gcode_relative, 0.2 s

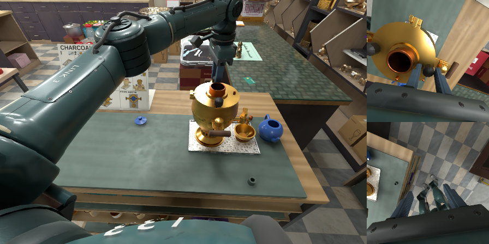R 335 -288 311, -1 0 -100, -57 -82 0, 72. L 630 135 248, 1 1 -100, 86 50 2, 32. Base. Head 23 44. Camera 105 32 543, 66 28 -70, 39 -92 0

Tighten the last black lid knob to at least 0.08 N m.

T2 G91 G1 X0.0 Y0.0 Z0.0 A0.0 B0.0 C0.2 S20.6
